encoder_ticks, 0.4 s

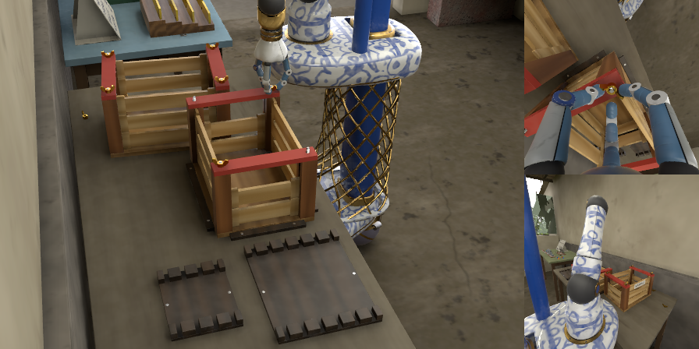R joints -33 26 30 106 -16 52 -49, 296 370 1007, 0 0 -100, -51 86 0, 25, tips 0 -21 147, 18 10 147, -17 10 146. Torso joints 579. Base. Camera 766 2001 1953, -21 -78 -59, -96 26 0
1667,2339,2390,3258,1863,2642,1488,25,0,-21,147,18,10,147,-17,10,146,579,0,0,2048

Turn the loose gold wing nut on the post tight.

1609,2321,2304,3263,1912,2631,1834,25,0,-20,147,18,10,147,-18,10,146,579,0,0,2048
